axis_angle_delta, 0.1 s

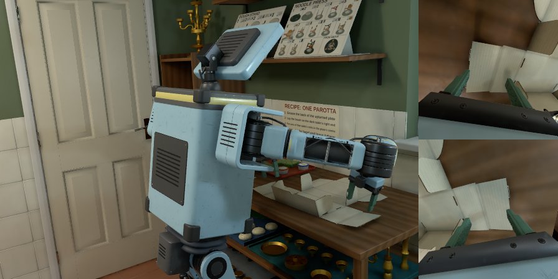R 491 -245 75, -1 24 -97, 4 -97 -24, 79. L 474 239 72, 2 -24 -97, 3 -97 24, 80. Base. Camera -680 -1137 650, 50 84 -21, 85 -53 -7

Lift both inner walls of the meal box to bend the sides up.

right position: 0.1 -1.4 -2.3; rotation: 0.99 0.04 0.10 0.3
left position: -0.1 1.4 -2.3; rotation: -1.00 -0.03 0.08 0.2
base: 0.0 0.0 0.0
